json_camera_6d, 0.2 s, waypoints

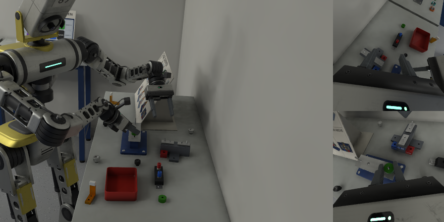R -131 78 1537, 59 45 67, 54 40 -74, 26. L -13 11 1508, 19 92 -35, -94 7 -33, 62. Base. Camera 821, 8 -90 -42
{"right": {"position": [-0.131, 0.078, 1.537], "rotation": [0.599, -0.800, 0.003, 0.536, 0.399, -0.744], "gripper": 0.026}, "left": {"position": [-0.013, 0.011, 1.508], "rotation": [0.280, -0.388, -0.878, -0.942, 0.066, -0.330], "gripper": 0.062}, "base": [0.000, 0.000, 0.000]}

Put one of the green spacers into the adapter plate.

{"right": {"position": [-0.131, 0.083, 1.539], "rotation": [0.602, -0.799, 0.004, 0.529, 0.395, -0.751], "gripper": 0.016}, "left": {"position": [-0.013, 0.011, 1.508], "rotation": [0.280, -0.388, -0.878, -0.942, 0.066, -0.330], "gripper": 0.062}, "base": [0.000, 0.000, 0.000]}
